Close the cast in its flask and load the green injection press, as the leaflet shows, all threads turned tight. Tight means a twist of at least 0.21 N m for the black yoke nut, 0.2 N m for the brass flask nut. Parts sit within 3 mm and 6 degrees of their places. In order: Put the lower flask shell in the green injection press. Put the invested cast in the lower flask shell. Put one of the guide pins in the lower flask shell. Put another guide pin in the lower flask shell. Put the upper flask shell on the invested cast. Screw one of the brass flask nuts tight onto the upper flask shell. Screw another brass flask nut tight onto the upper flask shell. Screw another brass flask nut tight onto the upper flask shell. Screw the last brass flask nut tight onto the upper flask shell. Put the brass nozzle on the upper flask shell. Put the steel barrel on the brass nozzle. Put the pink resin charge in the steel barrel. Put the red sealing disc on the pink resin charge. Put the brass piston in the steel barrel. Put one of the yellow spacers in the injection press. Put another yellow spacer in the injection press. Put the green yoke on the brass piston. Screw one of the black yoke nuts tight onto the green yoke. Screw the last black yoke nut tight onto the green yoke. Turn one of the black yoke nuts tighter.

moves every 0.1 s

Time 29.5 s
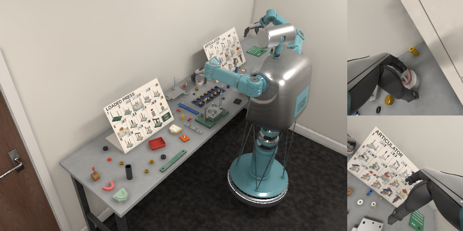C540 R641771794500600500424500565096t515488623i521606624m504606625e718765785 L545840754500600500593500463070t515495625i521411626m504410625e556768676

Lt500498500i500502500m500503500
Lt500496500i500504500m500505500
Li500504500m500505500
Lt500496500i500504500m500505500
Lt500496500i500504500m500505500
Li500504500m500505500
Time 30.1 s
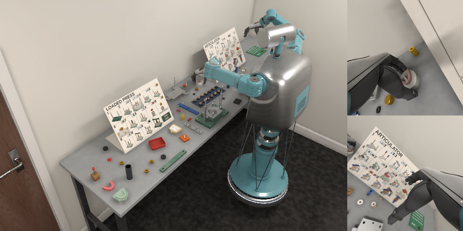C540 R641771794500600500424500565096t515488623i521606624m504606625e718765785 L545840754500600500593500463058t515490625i521416626m504418625e556768676

Lt500496500i500505500m500505500
Lt500496500i500505500m500505500
Lt500501500i500505500m500502500
Lt500497500i500502500
Lt500489499i500505499m500503499
Lt501481498i500509499m500505499
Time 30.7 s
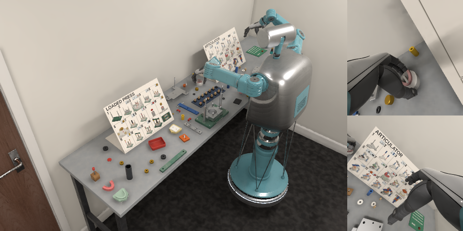C540 R641771794500600500424500565096t515488623i521606624m504606625e718765785 L545840754500600500593500463051t515488625i521421625m504422625e556768676

Lt501481497i500510498m500506498
Lt501480497i500513498m500508498
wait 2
L500493500
L501484499500501500500
L506471496500505500500e492479493
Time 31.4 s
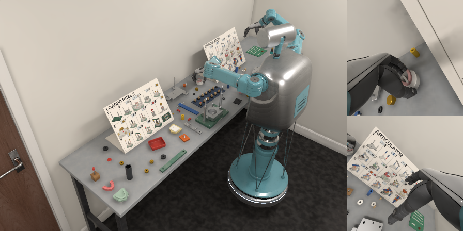C540 R641771794500600500424500565096t515488623i521606624m504606625e718765785 L545837753500600500593500462050t515486624i522422625m504422625e555766675

L512462493500508500500e489472488
L518457489500510500500e488469484
L523457486500511500500e489472483
L526458484500511500500e492473485
L527460483499510500500e494474485
